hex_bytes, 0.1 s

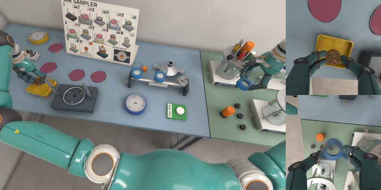R 485 456 362, 1 100 0, -1 0 100, 50, tips 0 -34 145, 12 34 146, -12 32 146. L -482 599 422, 0 100 -1, 100 0 -10, 32, tips 0 26 145, 12 -24 146, -12 -24 146. Base. Camera 658, 6 86 51, 100 -7 0

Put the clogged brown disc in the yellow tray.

800800800800800800B7E8008008008008008008008008007F8804872800800800DCC800800800800800800800800800800800800
